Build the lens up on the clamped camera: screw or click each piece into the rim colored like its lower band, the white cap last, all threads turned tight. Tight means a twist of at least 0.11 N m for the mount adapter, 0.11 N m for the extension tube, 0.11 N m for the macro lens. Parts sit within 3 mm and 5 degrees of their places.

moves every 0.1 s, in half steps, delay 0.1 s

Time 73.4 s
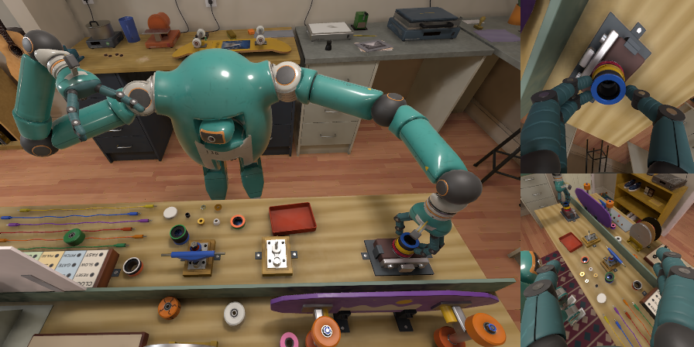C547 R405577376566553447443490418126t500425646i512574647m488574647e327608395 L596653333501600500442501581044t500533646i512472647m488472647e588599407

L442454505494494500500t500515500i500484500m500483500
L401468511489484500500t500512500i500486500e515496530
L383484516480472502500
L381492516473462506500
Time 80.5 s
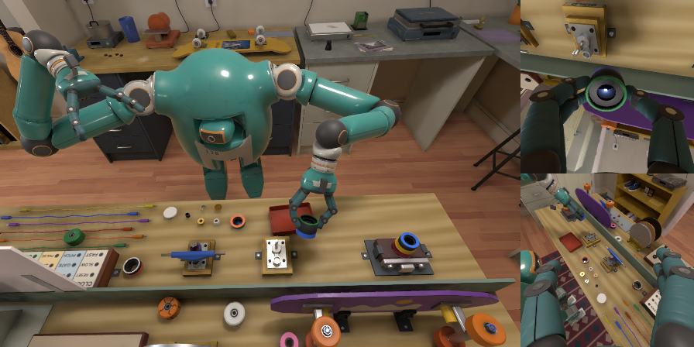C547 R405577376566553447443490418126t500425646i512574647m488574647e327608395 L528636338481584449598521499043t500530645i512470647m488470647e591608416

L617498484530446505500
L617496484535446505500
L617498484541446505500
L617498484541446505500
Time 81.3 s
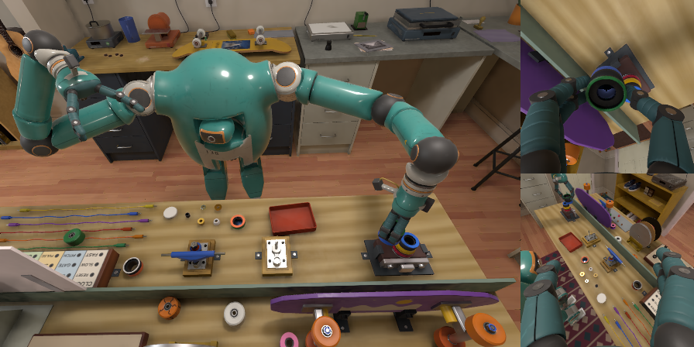C547 R405577376566553447443490418126t500425646i512574647m488574647e327608395 L581636331499600491563507577043t500530645i512470647m488470647e588600408

L594514489510484499500e481476465
L570520492504494499500e485482476
L540512496500498497500
L513504496
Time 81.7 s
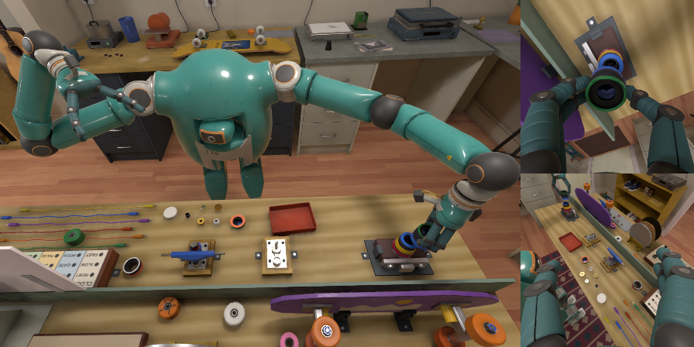C547 R405577375566553447443490418126t500425646i512574647m488574647e327608395 L601639329498600500551501586043t500530645i512470647m488470647e584596400

hold
hold
L486502508500500497500
L474504516
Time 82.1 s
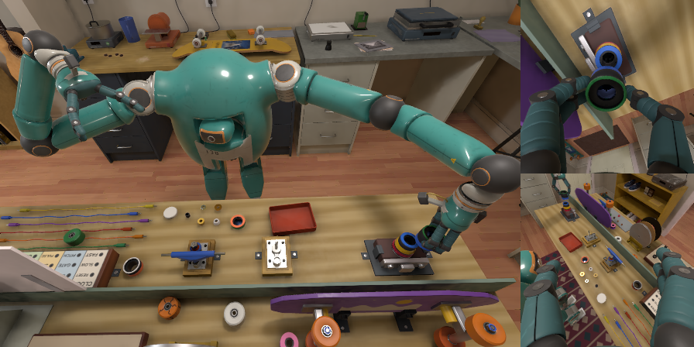C547 R405577375566553447443490418126t500425646i512574647m488574647e327608395 L602640329499600500551500586043t500530645i512470647m488470647e583596399

L471508519
L474512516
L483514511500500500500
L493510504
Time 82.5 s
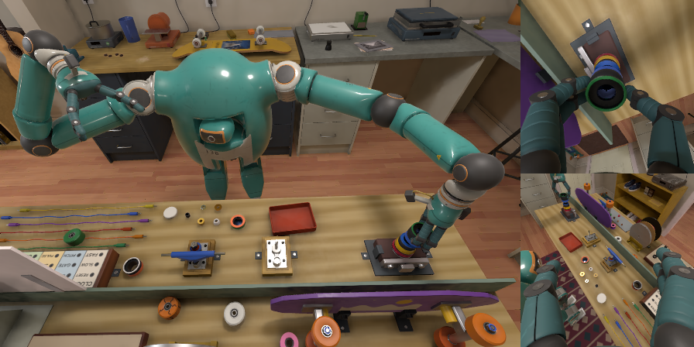C547 R405577376566553447443490418126t500425646i512574647m488574647e327608395 L597642332500600500551500586043t500530645i512470647m488470647e587598405

L499510501
L500512500
L500508500
hold
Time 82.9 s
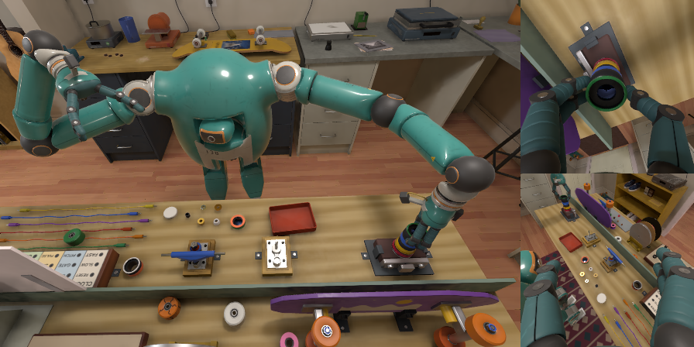C547 R405577376566553447443490418126t500425646i512574647m488574647e327608395 L596644333500600500551500586043t500531645i512471647m488470647e587599406

hold
L501502499501514499500
L501502499501534499500
L501502499500564500500
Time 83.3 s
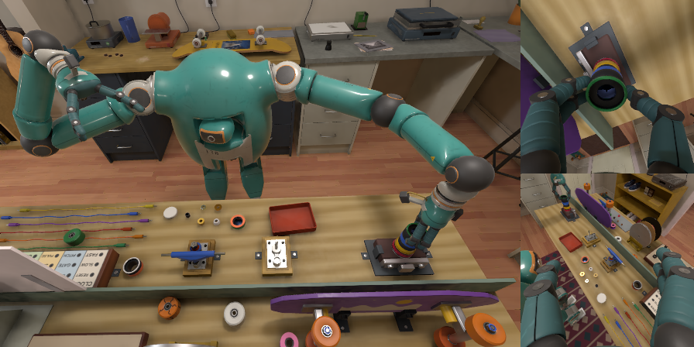C547 R405577376566553447443490418126t500425646i512574647m488574647e327608395 L596644333500600500554500584043t500531645i512471647m488470647e587599406

L501502499501594501500
L501502499503606500500
L501502499501608499500
L501502499500608500500
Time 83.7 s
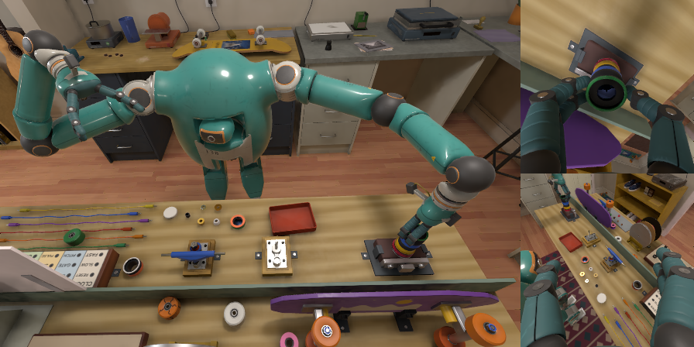C547 R405577376566553447443490418126t500425646i512574647m488574647e327608395 L596644333500600500593500537043t500531645i512470647m488470647e587598406

L503502500501610501500
L503502500501610501500
L501502499500608500500
L501502499500610500500
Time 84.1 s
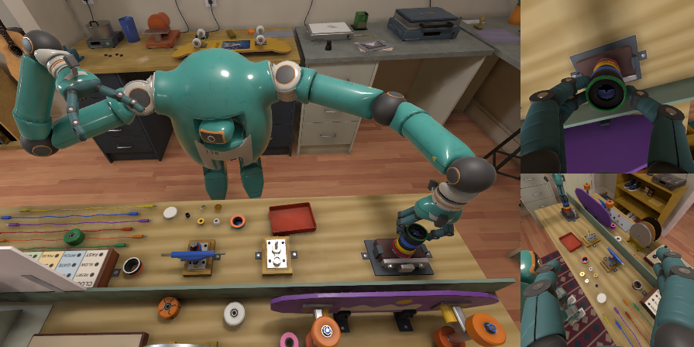C547 R405577376566553447443490418126t500425646i512574647m488574647e327608395 L596644333500600500591500457043t500530645i512470647m488470647e587597406

L503502500500610500500
L503502500500610500500
L503502500500610500500
L503502500500608500500
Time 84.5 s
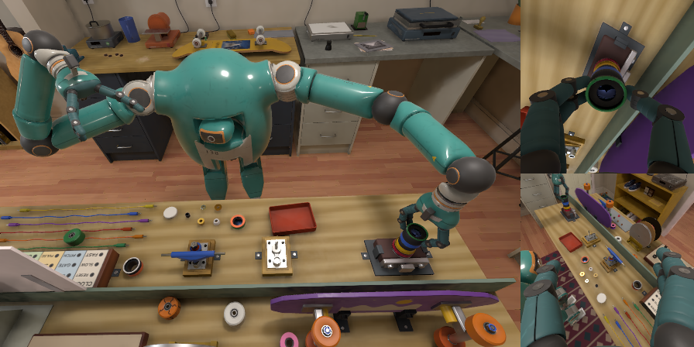C547 R405577376566553447443490418126t500425646i512574647m488574647e327608395 L596644333500600500530500405043t500530645i512470647m488470647e588596406

L503502500500608500500
L504502499500610500500
L503502497500610500500
L503502497500608500500
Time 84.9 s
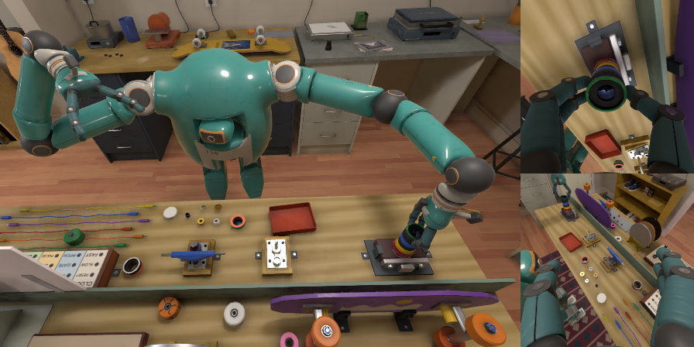C547 R405577376566553447443490418126t500425646i512574647m488574647e327608395 L596645333500600500451500413043t500530645i512471647m488470647e588596406

L504502499500608500500
L504502499500610500500
L501502499501610501500
L501502499501608501500
